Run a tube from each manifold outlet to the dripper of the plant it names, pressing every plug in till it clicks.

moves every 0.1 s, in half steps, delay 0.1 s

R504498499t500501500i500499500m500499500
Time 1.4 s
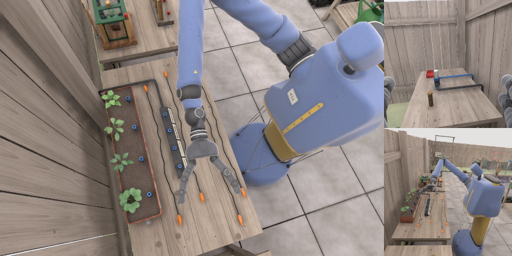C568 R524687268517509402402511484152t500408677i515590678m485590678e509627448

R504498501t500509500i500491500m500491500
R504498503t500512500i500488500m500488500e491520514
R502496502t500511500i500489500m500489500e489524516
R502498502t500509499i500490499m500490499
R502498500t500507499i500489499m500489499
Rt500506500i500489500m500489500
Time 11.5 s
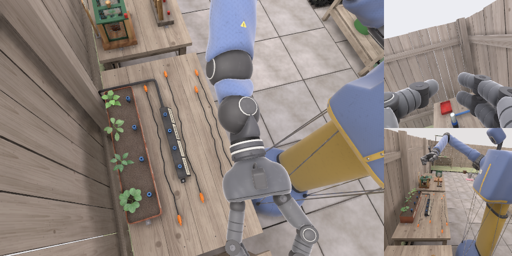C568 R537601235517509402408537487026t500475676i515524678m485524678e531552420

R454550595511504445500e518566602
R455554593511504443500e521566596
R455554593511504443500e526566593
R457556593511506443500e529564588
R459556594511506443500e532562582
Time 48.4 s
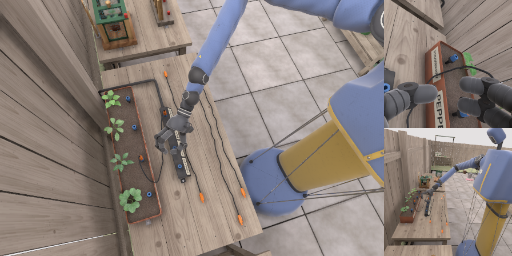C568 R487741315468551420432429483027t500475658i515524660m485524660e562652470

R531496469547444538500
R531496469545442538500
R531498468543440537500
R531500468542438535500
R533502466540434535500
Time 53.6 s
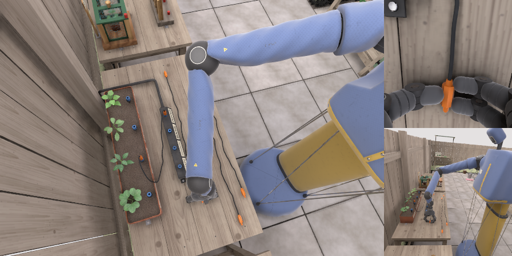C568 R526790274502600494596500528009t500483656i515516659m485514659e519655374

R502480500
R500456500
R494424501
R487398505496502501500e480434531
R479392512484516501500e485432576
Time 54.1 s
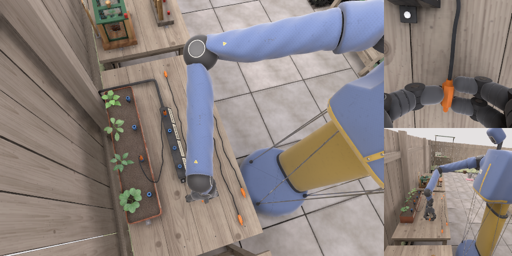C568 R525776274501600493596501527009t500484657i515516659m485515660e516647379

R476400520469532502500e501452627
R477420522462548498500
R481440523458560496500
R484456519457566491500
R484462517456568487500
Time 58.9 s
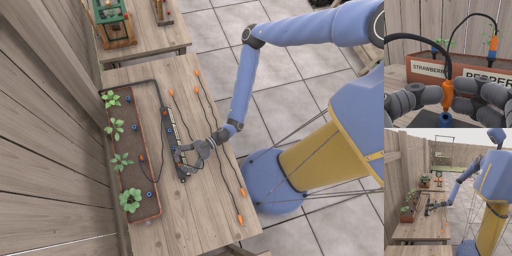C568 R497767308418508443442497582009t500484657i515516659m485515660e585704448

R504510499
R502510498
R502510498e495502495
R502508498
R502510498
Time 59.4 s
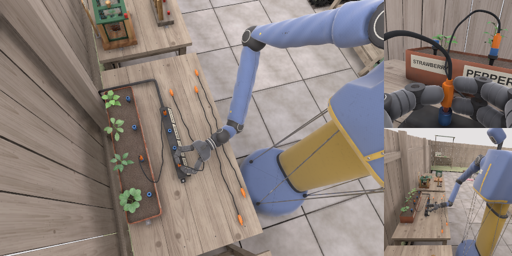C568 R497770308418508443442495582009t500484657i515516659m485515660e585705446

R504514499
R504514499
R504516501
R504520501
R504524499
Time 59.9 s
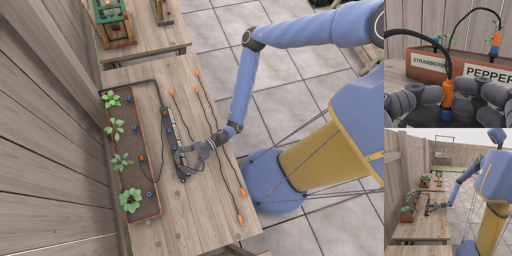C568 R497771308418507443443495582009t500484656i515516659m485515660e585706446

R504526499
R504524499
R504530499
R504534499
R500500498
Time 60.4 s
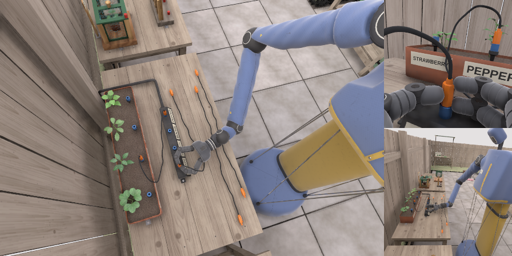C568 R497772308418507443443495582009t500484656i515516659m485515660e586707445

R500498498
hold
hold
hold
hold
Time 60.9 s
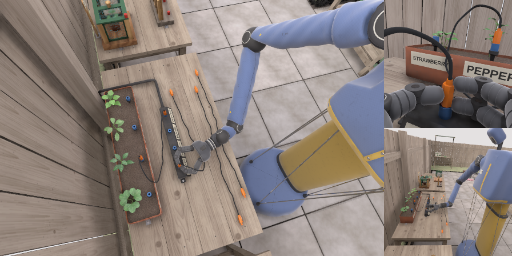C568 R497772308418508443442495582009t500484656i515516659m485515660e586707446

R502498498
R502496498
R502494498
hold
hold
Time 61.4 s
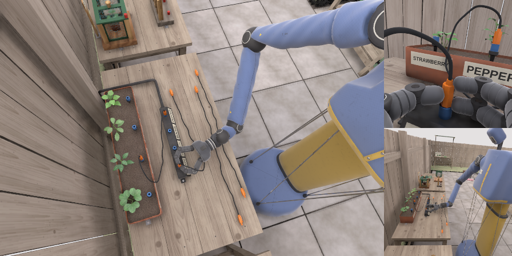C568 R497772308418508443442495582009t500484656i515516660m485515660e586706446

R502498498t500511494i500489495m500489495
R502500498t500500499i500499500m500499500
Rt500498500i500501500m500501500
Rt500498500i500502500m500502500
Rt500497500i500503500m500503500
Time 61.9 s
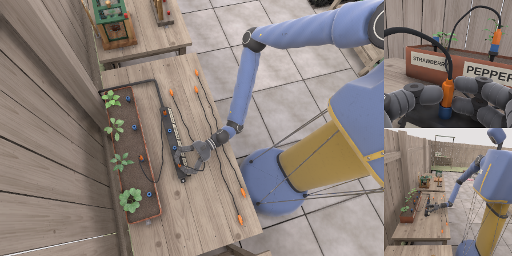C568 R497772308418508443442495582013t500482657i515518660m485516661e586707446

Rt500493501i500506499m500508499
Rt500492502i500507500m500509499
Rt500495502i500505500m500506500
Ri500502500m500502500
R506496501
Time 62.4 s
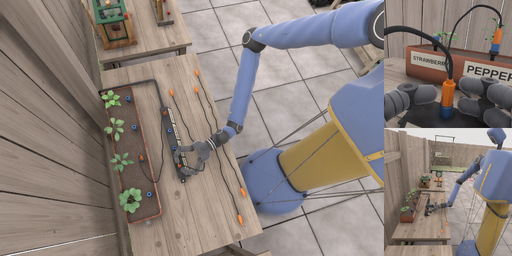C568 R497772308418508443442495582028t500474658i515524660m485525660e586707446

R516492509m500499500
R532486523
R550474547500502500500e513470547
R558460567502502498500e519454567
R550452584514500493500e530432594
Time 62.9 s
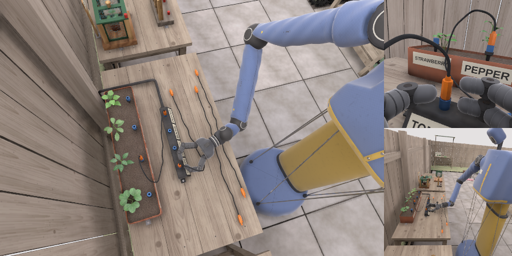C568 R505769315418509444443495582028t500474659i515524660m485524660e590701455

R537448591527498487500e517404606
R519448589538496485500e505382605
R505452585546492483500e499372596
R496458579551488482500e483358584
R491464576551484482500
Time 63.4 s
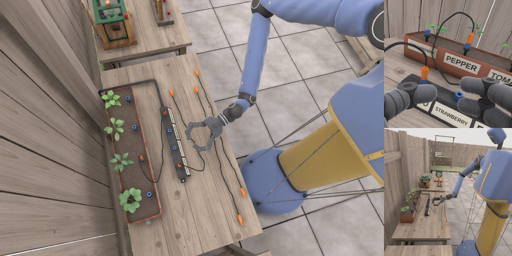C568 R511758338422536448439478576028t500474659i515524660m485524660e592672480

R485468574551482482500
R483474572549480479500
R480476569547480479500
R478480569545478480500
R478484571543476480500
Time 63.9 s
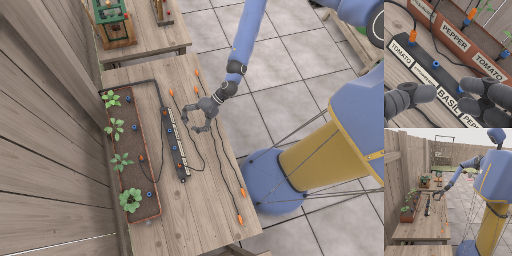C568 R508752357439568459423461551027t500474659i515524660m485524660e584640490

R476486571541474478500
R471490574540470473500
R465492583542468472500
R463498591543464470500
R461504594541462468500
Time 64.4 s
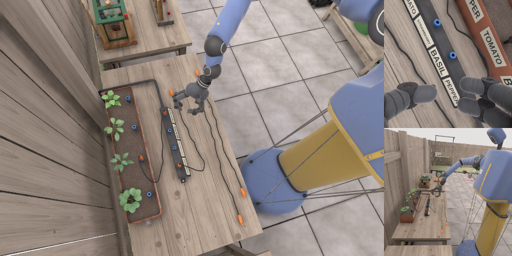C568 R501750378463590475407466515027t500474659i515524660m485524660e579631489

R458512598537462467500
R455522599535462468500
R457536600528464471500
R460550596522468474500e454542454
R466564587516476481500e465536462
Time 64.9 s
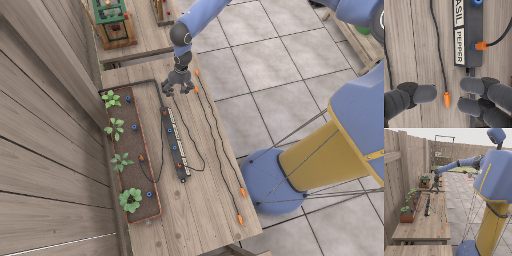C568 R491757405494600495403493475027t500474659i515524660m485524660e569639480

R472576568510488492500
R483576544504496499500
R493562523
R499538506
hold
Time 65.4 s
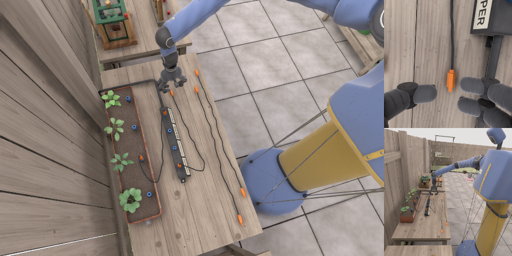C568 R485775419501600500406500467027t500474659i515524660m485524660e566646476

hold
hold
R502498500
hold
hold
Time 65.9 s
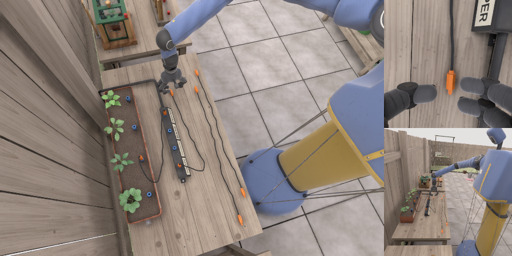C568 R485777419500600500406500467027t500474659i515524660m485524660e567647476

R502498498
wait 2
R502496500
hold
R502498498500500502500
R498504498499500506500
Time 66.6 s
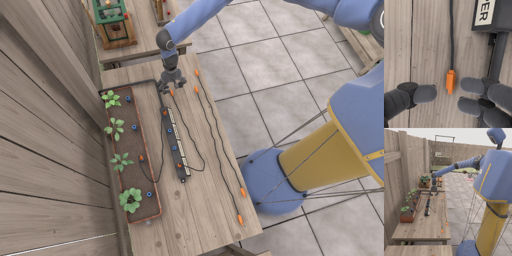C568 R485777419500600500406500467027t500474659i515524660m485524660e567647476

R496514497496500511500
R496530497496500511500
R498542498496500509500
R501542496
R500534500499500504500
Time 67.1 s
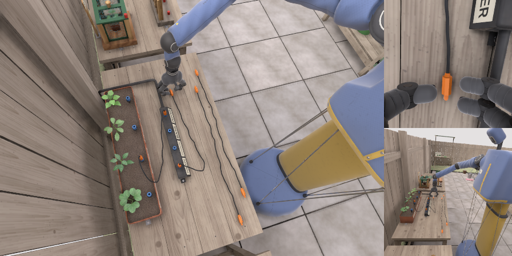C568 R484785419493600497406492467027t500474659i515524660m485524660e569649477

R502524498
R504516499
R502506498
hold
Rt500500501
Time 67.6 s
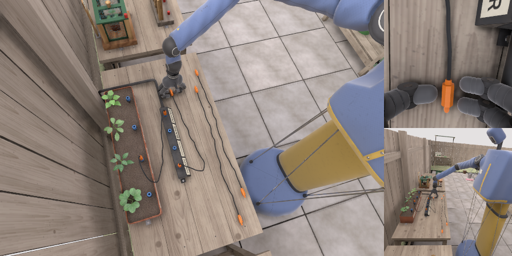C568 R484790419492600497406491467027t500475658i515524660m485524660e569651476

hold
Rt500503501i500496500m500496500
Rt500504501i500495500m500495500
hold
Rt500503501i500495500m500495500
R502500498t500502501i500495500m500495500
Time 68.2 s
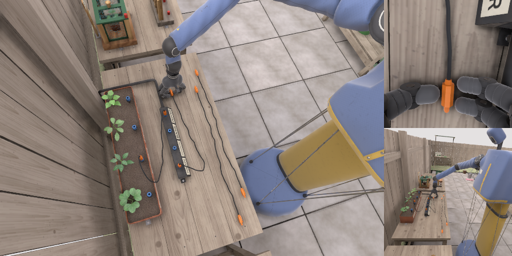C568 R483790419492600497406492467019t500478657i515520660m485520660e569651476

Rt500502501m500495500
Rt500502501i500495500m500495500
Rt500498501i500500501m500499500
Rt500507497i500494497m500494497
Rt500516491i500487492m500487492
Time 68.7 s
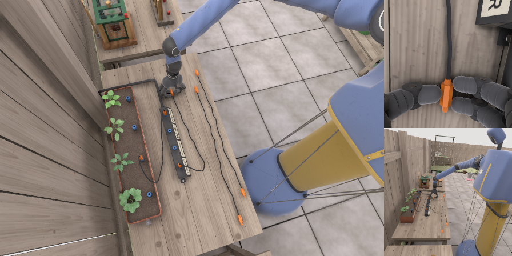C568 R483790419492600497406491467013t500480658i515516660m485515660e569651476

Rt500522486i500482488m500482488
Rt500520488i500483490m500483490
Rt500521488i500481490m500481490
Rt500519490i500482491m500482491
Rt500516492i500485493m500485493
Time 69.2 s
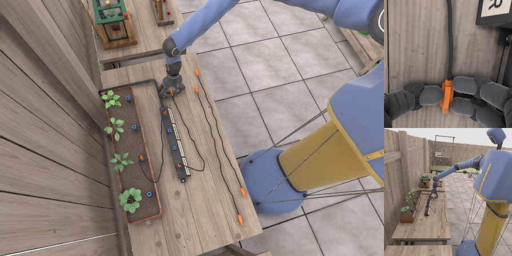C568 R483790419492600497406491467009t500483656i515515659m485514659e569651476

R502494498t500517490i500484491m500484491
R500480498t500519489i500482490m500482490
R499456496
R492422490500500498500t500516491i500484491m500485491
R485394483t500514493i500486493m500487493
R475378472498506500500t500515492i500485492m500486492
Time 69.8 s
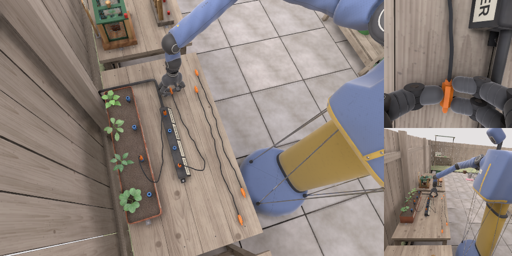C568 R482779418492600497406491467009t500483657i515514659m485514659e569646478

R469376463495512505500t500517490i500484491m500484491e489462504
R460380453485520511500t500520488i500482489m500482489
R459388449476528520500i500481489m500481489
R460400443465534523500
R461410439456538528500
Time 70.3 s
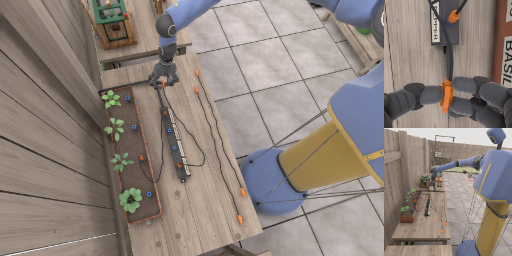C568 R472749407480597487403478485009t500483657i515514660m485514659e572634484

R460422435447538530500
R461434433443538529500
R462446433437536528500
R463456429433534527500
R466466428430530525500
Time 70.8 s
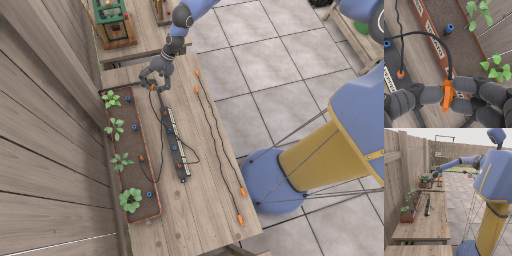C568 R460731389449575457414460533009t500483657i515514660m485514659e581625492

R466476426428526524500
R466490426426520524500e496590479
R466502424426516522500e493624464
R470514427435512519500e488640449
R475526430443508517500e488646436
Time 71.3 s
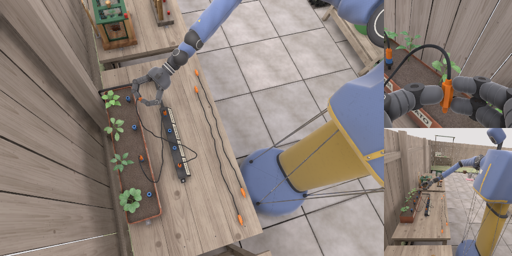C568 R449726368429529435429480568009t500483657i515514660m485514659e580647485

R477540432452504517500
R477564434465502513500
R479578441480500510500
R486568458491500506500
R494546480
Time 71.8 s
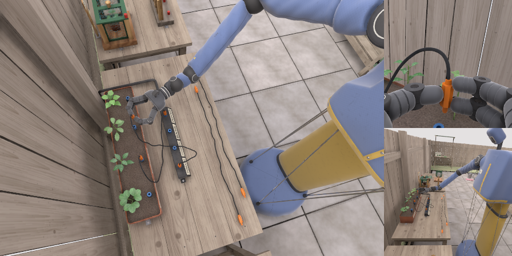C568 R442740352427501431431495573009t500483657i515514660m485514659e578679467

R501522494i500481488
Rt500517491i500483490m500484491
Rt500514493i500486492m500487493
hold
hold
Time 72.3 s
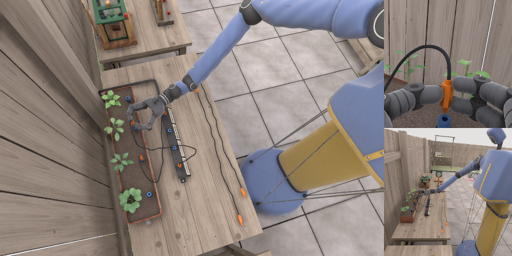C568 R442745350427500432432495573009t500482657i515514660m485514660e578682465

hold
R500498500
R498502500
R498504498
R501506496e490506488
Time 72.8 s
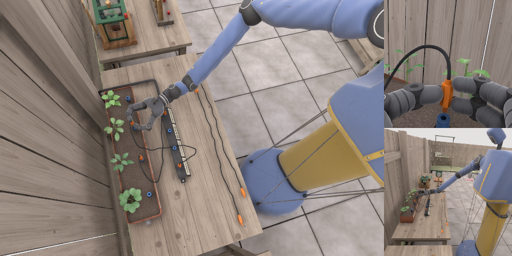C568 R441746351427500432432495573009t500482657i515514660m485514660e578683464

R503506496e494506491
R502506498
R504510499
R504508501
R504510501
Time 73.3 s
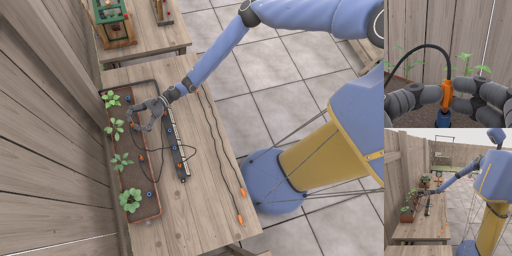C568 R441748350427500432432495573009t500482657i515514660m485514660e577684462

R504514499t500516491i500484491m500485492
R502518498502500500500t500519489i500482489m500483490
R502524500t500521487i500481488m500481488
R504528501i500481489
R504532501m500482489
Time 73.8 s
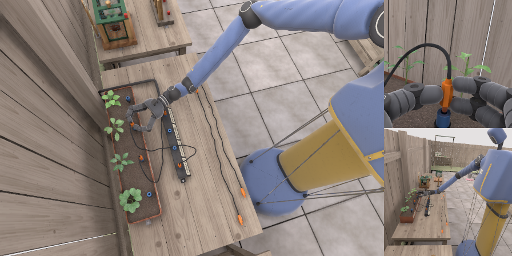C568 R441748350427499432432494573009t500482657i515514659m485513660e577685461

R504536499t500521487
R504542499
R500500500
hold
hold
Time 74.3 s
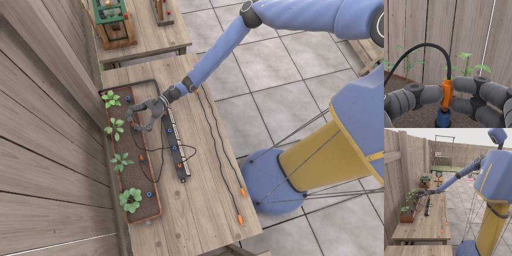C568 R441749350427501432432494573009t500482657i515515660m485513659e578684462

R502498498
hold
R502494498
R502492498
R504490499
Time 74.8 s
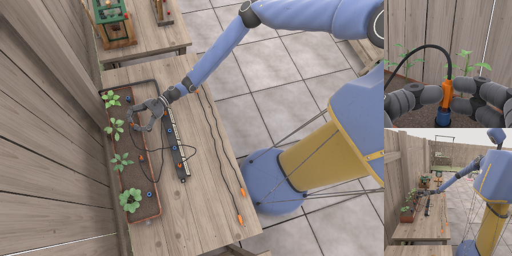C568 R441749350427501432432494573009t500483657i515514660m485513659e578685462

R502488498t500519488i500483489m500484491
R502488498t500521487i500481489m500482490
Rt500519488i500482489m500484491
Rt500517490i500484491m500486492
Rt500514492i500486492m500488493
R502494500
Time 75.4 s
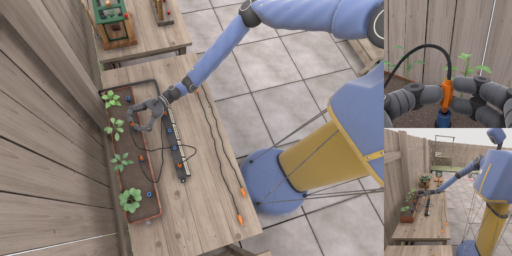C568 R441748350427500432432494573009t500482657i515515660m485513660e578684463

R502488500
R502484498
R502482498
R504484499
hold
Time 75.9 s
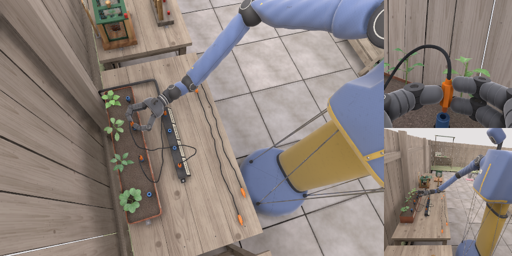C568 R441745351427500432432494573009t500482657i515515660m485514660e578682464

hold
hold
hold
R502496498
R503494496
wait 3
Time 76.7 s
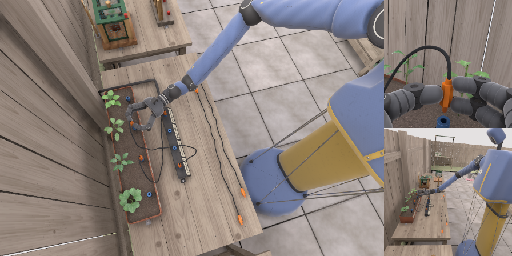C568 R441745350427500432432494573009t500482657i515515660m485514660e578682464

R502498498
R504502501
R504504501
R504506501
R504508499502500502500
R504508499
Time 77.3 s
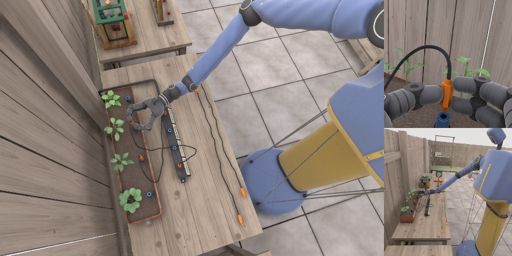C568 R441747351427500432432493573009t500482657i515515660m485514660e578684463

R502508498
R502508498
R502508498
R502508498t500516491i500485491m500487493e494506491
R502512498t500518489i500483490m500485492
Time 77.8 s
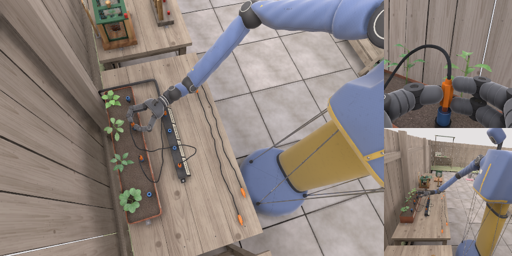C568 R441749350427500432432493573009t500482657i515515660m485514660e578685462

R502514498t500520487i500481488m500483490
R502516498t500521487i500480488m500482490
R504518501
R504522501i500481489m500482489
R502526498
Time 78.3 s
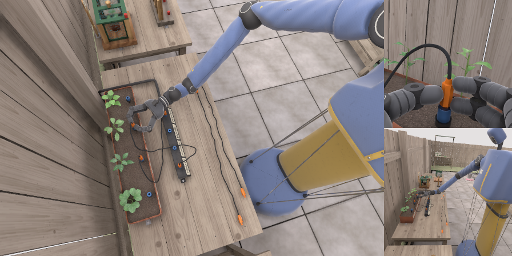C568 R441750350427499432432493573009t500483657i515515660m485513660e578686461

R502528498
R504526499
R504532499
R502536498
R498500498500500500500
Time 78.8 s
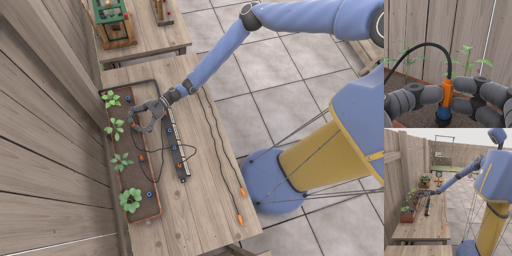C568 R441751351427499432432493573009t500483657i515515660m485513659e578687460

R500500498500500498500
R500502498
hold
hold
hold
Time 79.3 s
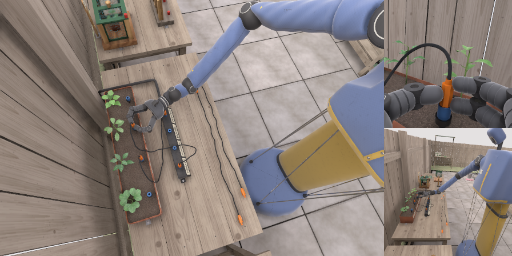C568 R441751351427500432432493573008t500483657i515515660m485513659e578686461

R502502498
R502498498
R502496498
hold
hold
R502498498t500511494i500490495m500490495
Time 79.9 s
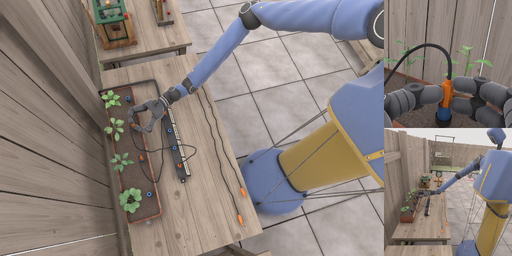C568 R441751351427500432432493573009t500482657i515515660m485513659e578686462

R502500498t500500499i500499500m500499500
Rt500499500i500501500m500501500
Rt500498500i500502500m500502500
Rt500497500i500503500m500504500
Rt500493501i500508500m500509500
Rt500492502i500509500m500510500
Rt500496501i500506500m500507500
Ri500502500m500502500
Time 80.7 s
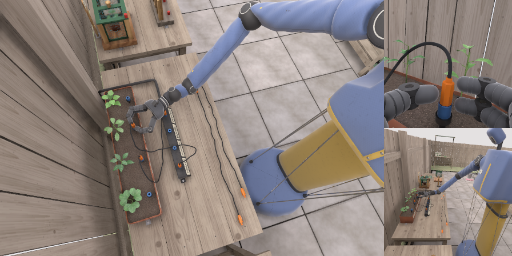C568 R441752350427500432432493573027t500474658i515524660m485523660e578687461

R506496501t500501500
R518494512t500501500
R533488527
R555480550500498498500e525460550
R572472570501496494500
